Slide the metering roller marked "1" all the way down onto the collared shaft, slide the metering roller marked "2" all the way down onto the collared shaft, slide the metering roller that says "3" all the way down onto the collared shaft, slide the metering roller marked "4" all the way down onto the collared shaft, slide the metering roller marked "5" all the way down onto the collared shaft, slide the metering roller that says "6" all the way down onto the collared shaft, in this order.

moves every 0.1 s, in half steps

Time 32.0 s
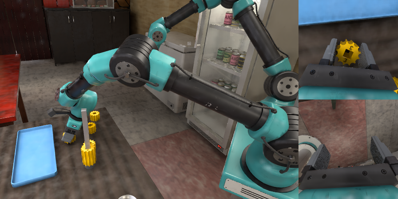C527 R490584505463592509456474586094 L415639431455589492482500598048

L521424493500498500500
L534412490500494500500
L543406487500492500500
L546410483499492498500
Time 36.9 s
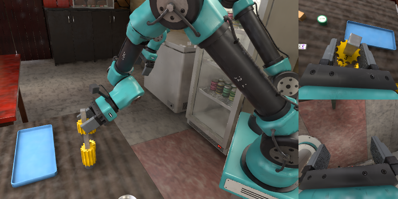C527 R490584505463592509457474586094 L445597395421544458453500588049

L500540500493500511500
L502560499
L502566499
L500564500
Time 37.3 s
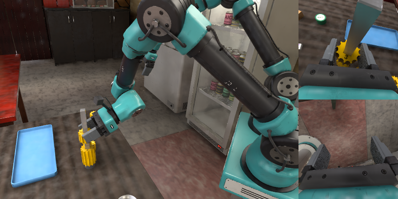C527 R490583505463592509457474586094 L445609395419539457453500588049

L500550500
L500532500
L500518500
L499510498500500500517
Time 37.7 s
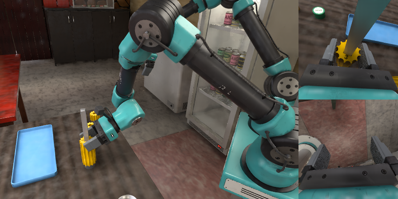C527 R490584505463592509456474586094 L445617395419539457453500588049

L499506498
hold
hold
hold
hold
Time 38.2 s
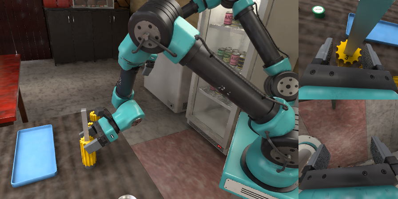C527 R490584505463592509456474586094 L445617395419539457453500588066

R483512491498504501478 L520490511500500500506
R464524481497508502500 L542478522
R446536473494514501500 L557466520502506496500
R433542467492520502500 L563456510505512493500
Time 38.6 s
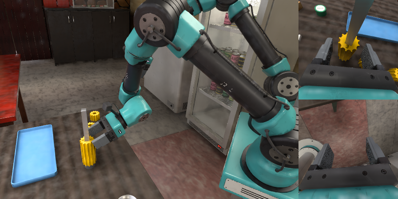C527 R485587503462592509461476589075 L451614398418539458454500589066

R428546463491524505500 L563444490510514490500
R428548463490528506500 L557436467514512488500
R428548458490530506500 L554430449519510489500
R430548457491530508500 L546432444520508491500
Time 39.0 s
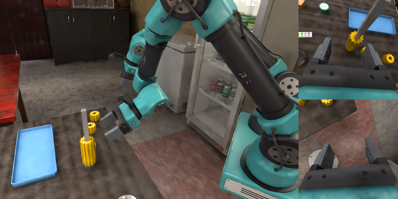C527 R467599493461592509482483597072 L466599393418550471463494593072

R432548453489530509500 L542432437519504494500
R435550454489530509500 L538432433521502497500
R434550457490530510500 L532432431522500499500
R431552456490528510500 L530432428522498502500
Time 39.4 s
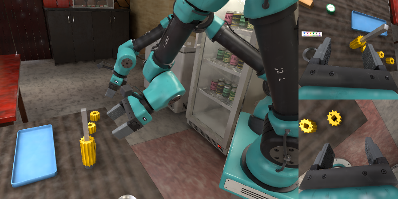C527 R452610483458590511506491599072 L475584378419556482465479591072

R434552464490526510500 L528434427519494505500
R438550468490524510500 L526434423517492509500
R453542478493518508500 L522434421511488512500
R469530490497512506500 L519434420506482515500
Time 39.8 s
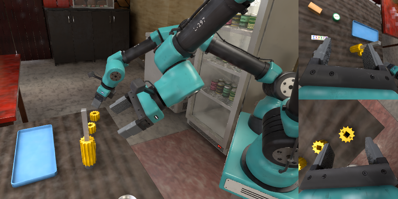C527 R439620476454588512524499597072 L481569361417553484462466586072

R485516497 L520432417504480516500
R495506498498502501500 L519432416503480517500
L517434417503478517500
L514436416504476519500
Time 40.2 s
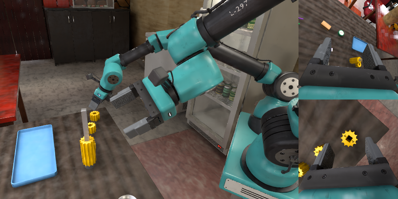C527 R437623476453587512526501596072 L485554343414543472454458578072

L516434415504478519500
L515438425500480516500
L514448439500482512500
L510466460500488509500
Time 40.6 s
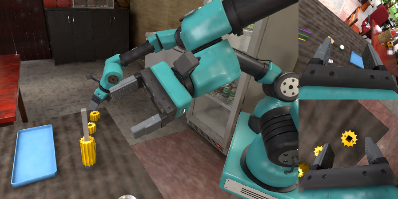C527 R437623476453587512526501596072 L488541326415533460448451570072

L504482479
L502494495499498503500
hold
hold
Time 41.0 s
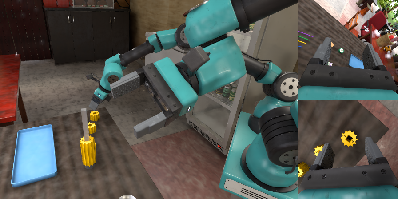C527 R437623476453587512526501596072 L489538323415531457447450569072

R496518500
R490536503
R486550503
R484554504
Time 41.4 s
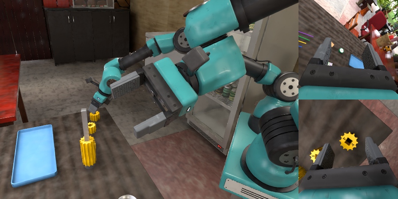C527 R435629477453587512526501596072 L489538324415531457447450569072

R484550504
R488538502503500501490
R491530500
R494524501
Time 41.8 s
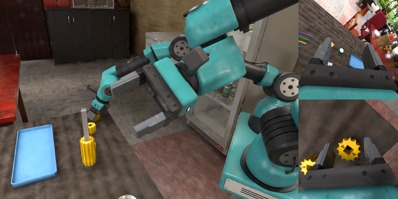C527 R432638477453587513526499597067 L489539324415531457447450569072

R495512503
hold
hold
R500500500500500500478
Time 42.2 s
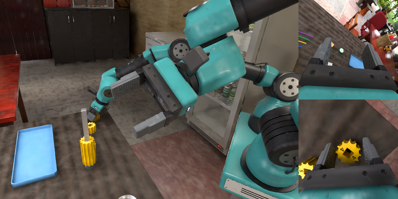C527 R432640477453587513526499596062 L489539324415531457447450569072

hold
hold
hold
hold
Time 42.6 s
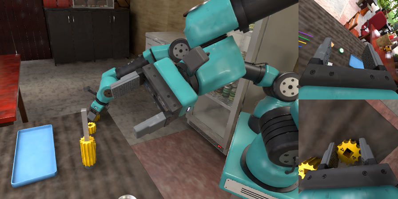C527 R432640477453587513526499596048 L489539324415531457447450569072

hold
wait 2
R502474492
R505448481
R511428462500502500500
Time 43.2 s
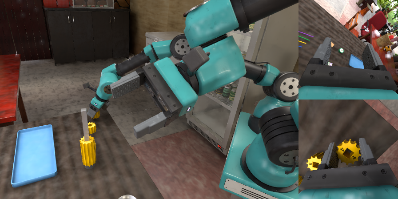C527 R432633474453587513527500596048 L489539324415531457447450569072

R515420445500504500500
R519416436500504500500
R522422433499504498500
R523422427499506498500
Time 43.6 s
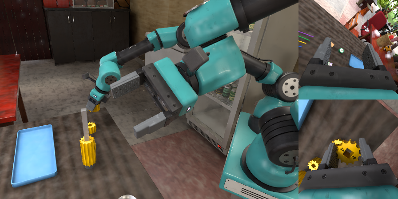C527 R436617462453587514529500596048 L489539324415531457447450569072

R523424427500506500500
R523426427500504500500
R525426426500506500500
R525428426500506500500
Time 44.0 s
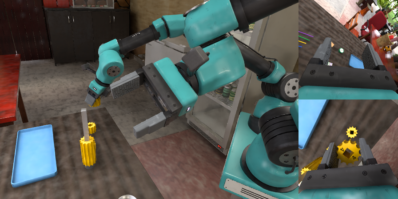C527 R442598443454587517534500594048 L489539324415531457447450569072

R527428425499506498500
R525430426499506498500
R527430425500508500500
R528430424500508500500
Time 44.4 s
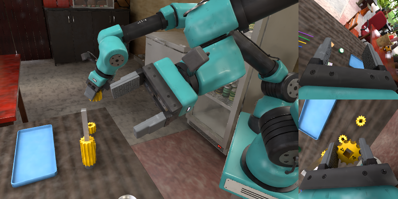C527 R449582427455587519539500592048 L489539323415531457447450569072

R527434422502510499500
R525440415502512499500
R521452412500512500500
R514476407500514500500
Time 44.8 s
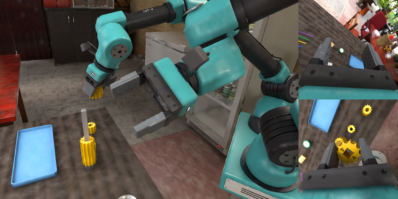C527 R454570408457587523547500588048 L489538324415531457447450569072

R508496404500514500500
R503510420500510500500
R500512447500506500500
R499510473
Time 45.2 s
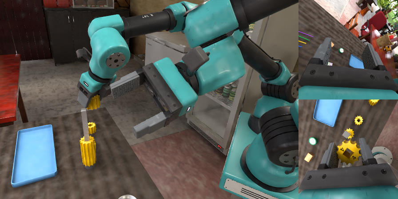C527 R455572393459587526553500585048 L489539324415531457447450569072

R500502491
hold
hold
R483502510
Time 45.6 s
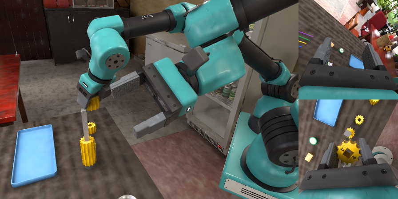C527 R454572392459587526553500585048 L489539323415531457447450569072

R467506519
R466510521500502500500
R473510518
R479512512501502502500
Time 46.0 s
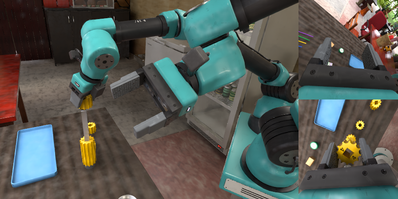C527 R448574396459588526554500584048 L489539324415531457447450569072

R490512506
R497512502
R499512503
R500514500
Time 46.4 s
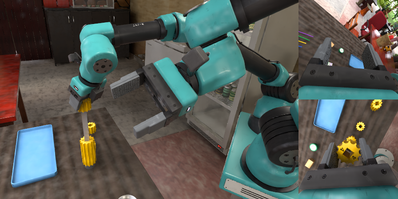C527 R446577397459587527554500584048 L489539324415531457447450569072

R500514500
R500516500
R500514500
R500510500
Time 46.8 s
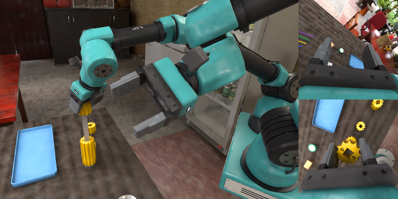C527 R446580397459587527554500584048 L489539324415531457447450569072

hold
hold
hold
R500516500500500500509
R500530500
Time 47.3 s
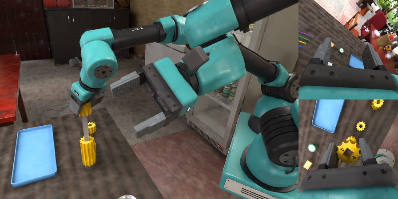C527 R446582397459587527554500584048 L489538324415531457447450569072

R500534500502500503500
R500528500506500510500
R500524500513500518500
R498520501517500525500
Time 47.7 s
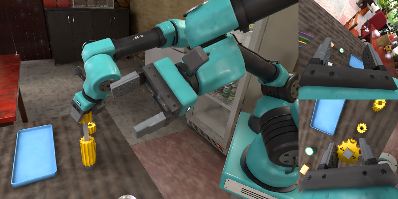C527 R446588397452582531554500584049 L489539324415531457447450569072

R498518501518500529500
R498518501518500529500
R498518501519500530500
R500518500519500530500
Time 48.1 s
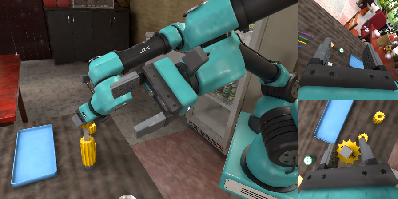C527 R446592398436565541554500584049 L489539324415531457447450569072

R502520499521500529500
R501518502521500529500
R500518500517500525500
R500524500510502517500
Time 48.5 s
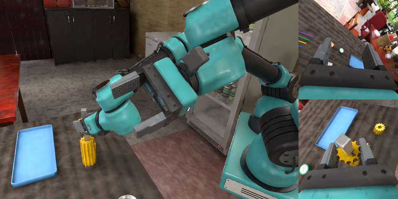C527 R446596398424544549554500584049 L489539324415531457447450569072

R500538500506500510500
R500546500
R500544500
R500532500
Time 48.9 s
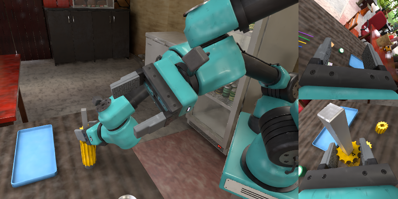C527 R446605398422539550554500584049 L489539324415531457447450569072

R500518500
R500508500500502500517
hold
hold
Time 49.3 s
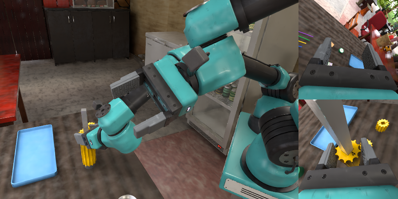C527 R446608398423539550555500584059 L489539324415531457447450569072

R500500500
hold
hold
R519490489500500500506
R537482477502498499500
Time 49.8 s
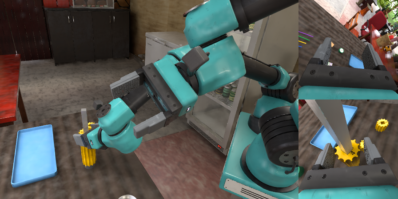C527 R447608397423539550555500584069 L489539324415531457447450569072

R541478475502494499500
R535484485502492496500
R536486498503482494500
R541490511504474491500
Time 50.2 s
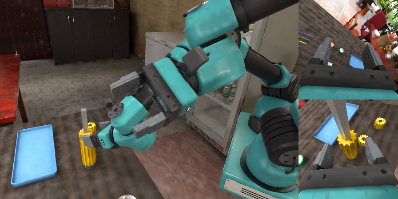C527 R456604393420540544547497588072 L489539323415531457447450569072

R544492525505468488500 L500500500
R543494535502466487500
R536492547499466487500
R527494551497466486500
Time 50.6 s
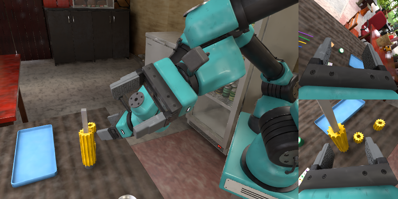C527 R465602400415546524523492597072 L489539323415531457448450569072

R517496559494468485500
R509498561490468487500
R500500564490468487500
R489502566489468485500
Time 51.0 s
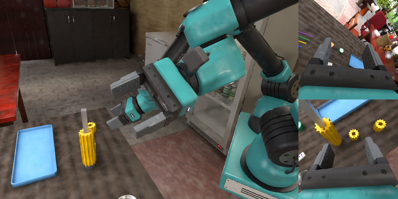C527 R467601414417556500497497600072 L489539323415531457448450569072

R480504566489468485500
R476506567492468486500
R472510560495472487500
R468510553498474488500
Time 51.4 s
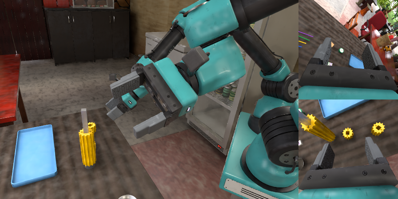C527 R462603428426564477474504596072 L489539323415531457448450569072

R466514549499474487500
R461518552504474486500
R457522554507474484500
R451530555511474482500
